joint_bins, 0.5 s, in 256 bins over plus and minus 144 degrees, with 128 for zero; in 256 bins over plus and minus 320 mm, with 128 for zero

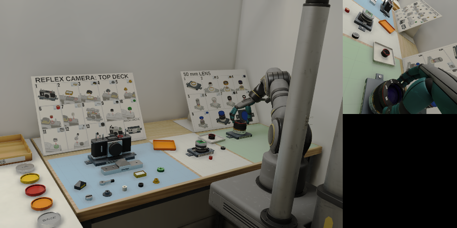R joints 37 58 -12 47 47 84 -106, 518 -277 71, 1 0 -100, 60 80 0, 51, tips 13 6 105, 18 71 106, 3 69 106. Torso joints 473. Base. Camera -488 790 499, 80 -54 -28, -55 -84 6

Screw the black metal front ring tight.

128 128 128 128 128 128 128 109 129 136 126 128 123 127 128 127 127 128 128 128 128
